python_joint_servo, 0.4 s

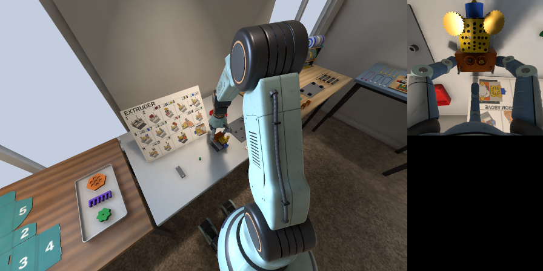R joints 25 24 111 9 34 -90, 406 -194 854, 5 -1 -100, 52 85 2, 71, tips 0 -45 147, 40 24 147, -34 19 146. Torso joints 221. Base. Head -36 51. Camera 37 165 1463, 51 -37 -78, -59 -81 0
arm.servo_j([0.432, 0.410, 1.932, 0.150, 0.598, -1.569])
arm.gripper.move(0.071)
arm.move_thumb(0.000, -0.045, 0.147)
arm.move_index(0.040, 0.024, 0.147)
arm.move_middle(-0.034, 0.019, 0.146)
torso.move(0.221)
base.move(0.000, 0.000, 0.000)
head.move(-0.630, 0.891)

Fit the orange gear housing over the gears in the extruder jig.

arm.servo_j([0.431, 0.422, 1.934, 0.153, 0.584, -1.571])
arm.gripper.move(0.051)
arm.move_thumb(0.000, -0.035, 0.144)
arm.move_index(0.027, 0.012, 0.144)
arm.move_middle(-0.026, 0.015, 0.145)
head.move(-0.628, 0.891)
